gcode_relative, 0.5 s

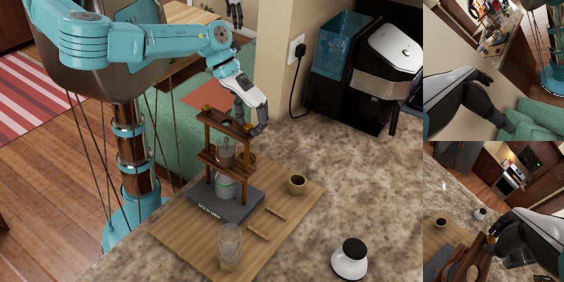R 535 -197 332, 0 0 -100, 96 -29 0, 28, tips 15 26 124, 21 68 125, 4 69 126. L 200 510 244, 0 0 -100, -64 77 0, 96, tips 15 12 123, 21 -106 124, 4 -106 125. Base. Camera 772 -912 938, -32 68 -66, 91 42 -1

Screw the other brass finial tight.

T1 G91 G1 X-3.1 Y-0.7 Z-0.3 A0.2 B0.4 C46.0 S29.1
T1 M100 (index) 0.0 1.1 0.0
